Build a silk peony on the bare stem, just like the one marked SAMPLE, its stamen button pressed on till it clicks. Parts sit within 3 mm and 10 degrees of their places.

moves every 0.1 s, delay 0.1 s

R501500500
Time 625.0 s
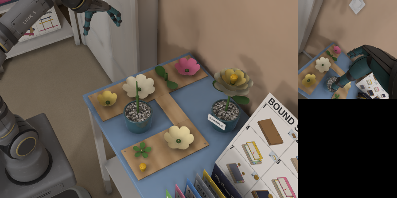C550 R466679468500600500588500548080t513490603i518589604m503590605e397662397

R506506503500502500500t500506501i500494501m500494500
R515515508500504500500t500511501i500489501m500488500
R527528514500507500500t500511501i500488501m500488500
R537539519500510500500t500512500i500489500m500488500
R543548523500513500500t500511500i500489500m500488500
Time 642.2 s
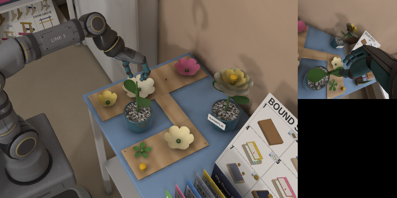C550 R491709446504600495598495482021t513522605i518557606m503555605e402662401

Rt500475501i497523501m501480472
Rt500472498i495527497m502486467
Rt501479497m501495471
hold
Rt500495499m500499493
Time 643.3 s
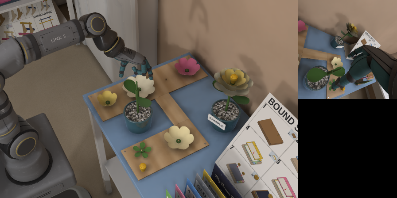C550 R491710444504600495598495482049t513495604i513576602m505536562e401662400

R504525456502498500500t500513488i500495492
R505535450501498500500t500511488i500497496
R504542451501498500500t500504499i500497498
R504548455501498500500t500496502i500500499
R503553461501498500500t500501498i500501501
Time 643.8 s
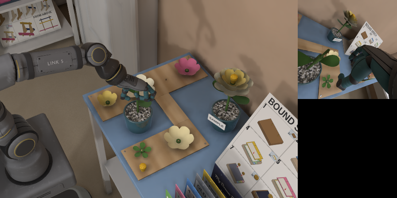C550 R492723426505600497599495485032t513507596i513568592m505536562e395663394

R503557467501498500500t500504496i500499500
R502561473501498500500t500508496i501495499m500500498
R502563480502498500500t500499499i500501499m500500499
R502563485t500499498i500501499m500500501
R501556490501498500500i500502500
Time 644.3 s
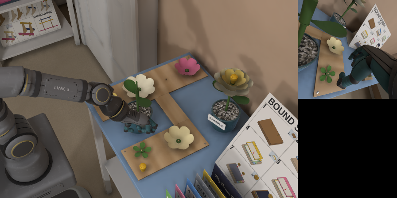C550 R494747415505600499599495488030t513510592i513568591m505536561e400662398

R500545495501498500500
R499530498
R499516500
hold
hold
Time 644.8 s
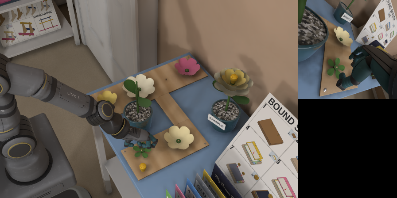C550 R493760414505600500599495489030t513510591i513568591m505536563e408662403

R501500500
hold
hold
R501510500
R501520500500500501500
R501526500
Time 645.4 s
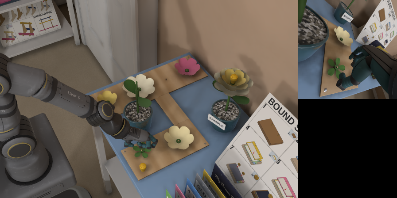C550 R493762414505600500599495489030t513510591i513568591m505536563e410662404

R500524500
R500516501
hold
hold
hold
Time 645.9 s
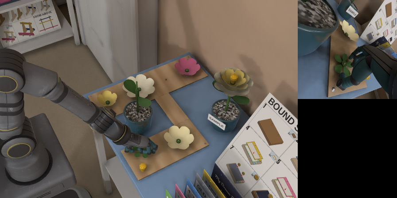C550 R493769414504600500599496489030t513510591i513568591m505536563e415663407

hold
hold
Rt500506500i500494500
Rt501511500i501489500
Rt501512500i501488500
Rt500503500i500499500
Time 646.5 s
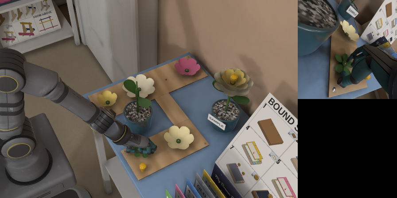C550 R493768414504600500599496489016t514519591i514559592m505536563e415663407

Rt500499499i500501499m500500498
Rt500499499i500500499m500500497
hold
Rt500501500i500498500m500500497
Ri500498500
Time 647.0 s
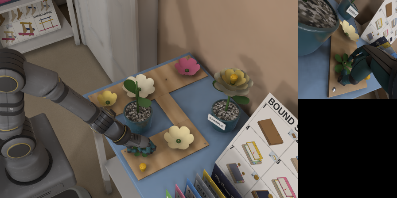C550 R493768414504600500599496489016t514519590i514559591m505536559e415663407

Rt500502500
Ri500498500m500500499
hold
Rt500502500i500498500
R501496499
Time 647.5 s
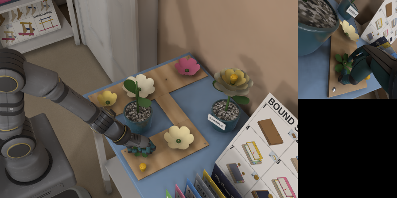C550 R493768414504600500599496489014t514520590i514558591m505537558e415663407

R501490499i500498500
R501483500t500503499
R500480500
R500484500t501503499i501497499
hold
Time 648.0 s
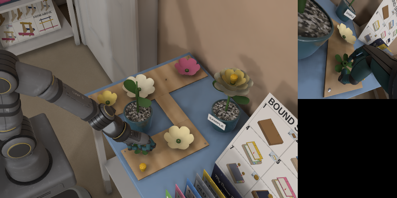C550 R493763414504600500599496489013t514521591i514557592m505536558e410662405

hold
hold
hold
hold
R501488497
R502474493
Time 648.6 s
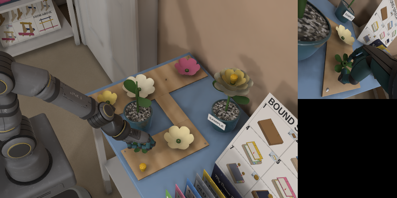C550 R493762414504600500599496489013t514521591i515556591m505536558e409662404

R502456490e469500477
R501445490501499501500
R500438493502498502500
R499434497503498502500
R499433503503498502500
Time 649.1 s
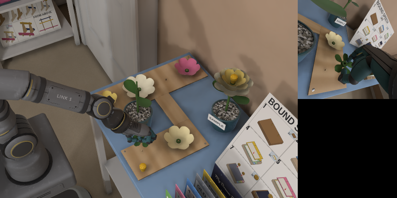C550 R494743411504600501599496490013t514521591i515556591m505536558e396663393

R499433510
R499436519502499502500
R498440529502499501500
R497448541502498501500
R496457549
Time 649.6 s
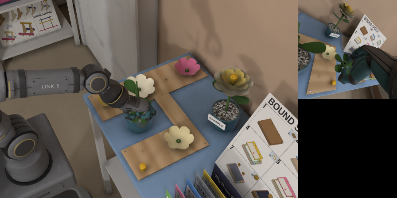C550 R493717417502600504600498491013t514521591i515556591m505536558e392664389

R496470556502499501500
R496482558502499501500
R497495552
R497505541501499501500
R498514525
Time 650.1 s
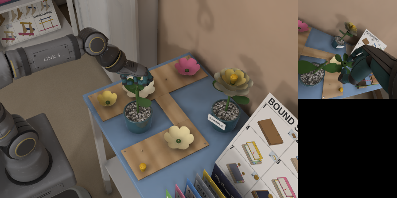C550 R491708438501600506600499493013t514521591i515556591m505536558e398662395

R499519513
R500516504
R501510501501500500500
hold
hold
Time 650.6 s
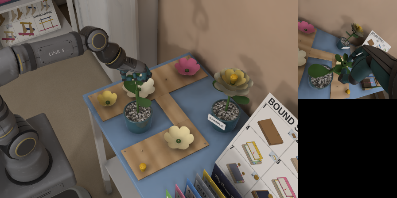C550 R491713443501600507600500493013t514521591i515556591m505536558e399662396

hold
R501501499499500500500
R501503499
R501506500
R501510500
R500516500
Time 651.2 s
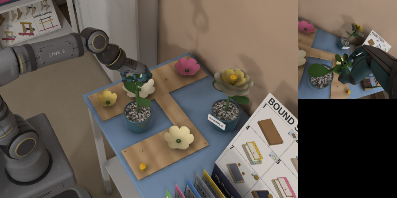C550 R491714443501600506600500493013t514521591i515556591m505536558e399662396

R500522500
R501523500
R501520500
R501513500
hold
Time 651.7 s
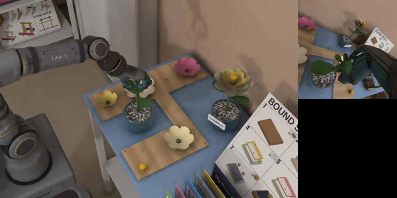C550 R491722443501600506600500493013t514521591i515556591m505536558e399662397

hold
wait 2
Ri500499500
Rt499497500i499504500m500500502
Rt499492500i498510500m500500504
Rt498492501i498512500m500500504
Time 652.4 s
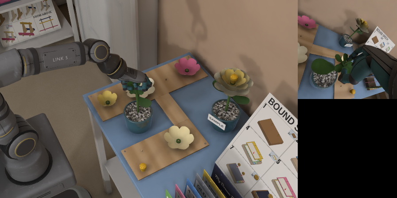C550 R491723443501600506600500493014t514520590i515557591m505536559e399662397

Rt499491501i499510500m500500503
Rt499495500i499504500
Rt500498499i500501500
hold
R501496499499499500500
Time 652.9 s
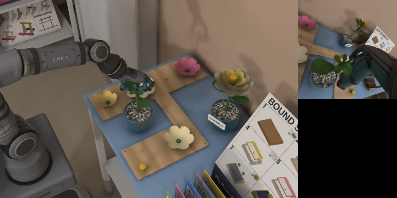C550 R491723443501600506600500493028t513511591i513568591m505536562e399662397

R501489499
R501485500500495500500
R501486500500490500500e499501490
R501489500500483500500
R501490500500479500500
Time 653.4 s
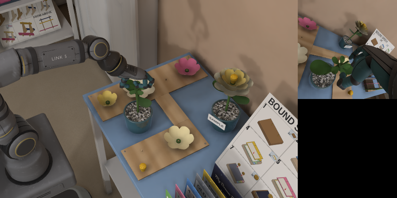C550 R491719443501600506600499500028t513511590i513568591m505536562e399662395

R501490500500477500500
R501490500500476500500
R501490500500475500500
R501490499500475501500
R501491500500477501500
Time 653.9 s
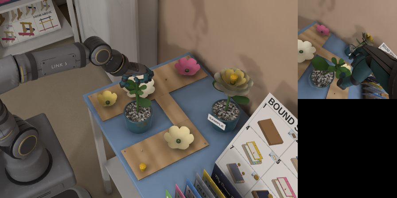C550 R491715443498600505594500535028t513511590i513568591m505536562e400663391

R501492500500481500500
R501495500501487500500
hold
hold
R500499500500499500500
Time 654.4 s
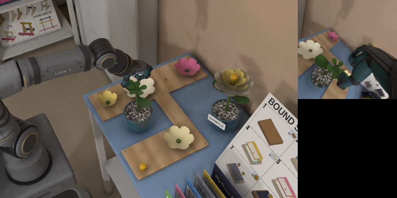C550 R491713443497600505586500551028t513511590i513568591m505536562e402663389

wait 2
R501500500
Rt501497504i500505503m500501504
Rt501486509i500519504m499509518
Rt501474508i503533501m498538534
Rt500466499i504532497m498566526
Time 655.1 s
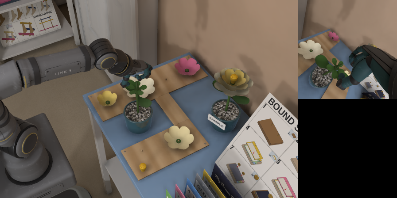C550 R491713443497600505586500551055t514499599i513586596m504545582e402663389

Rt499471491i505521495m500565509
Ri503511495m501542494
hold
Rt499497497
R501500502t500500499i500500501m500500499
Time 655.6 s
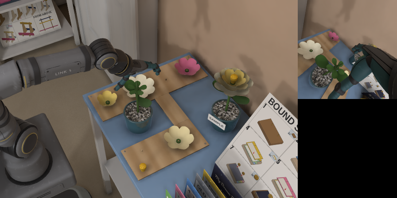C550 R491713443497600505586500551080t513470590i518609590m504610592e402663389

R501502512i500500501
R501505526499500500500m500500501
R501511543
R502518555498500499500
R502526560
